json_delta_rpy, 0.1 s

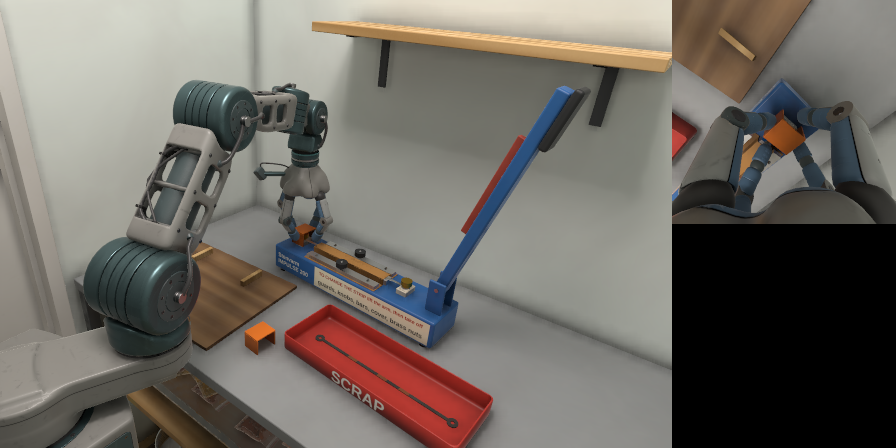R 667 33 102, 1 -1 -100, 100 -6 1, 38, tips 0 -27 158, 37 0 157, 0 29 159, -38 0 157. Base. Camera -69 -572 587, 74 51 -44, 60 -80 6

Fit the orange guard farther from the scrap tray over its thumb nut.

{"arm": {"position": {"x": 0.0, "y": -0.3, "z": -0.7}, "grip": 0.14}}
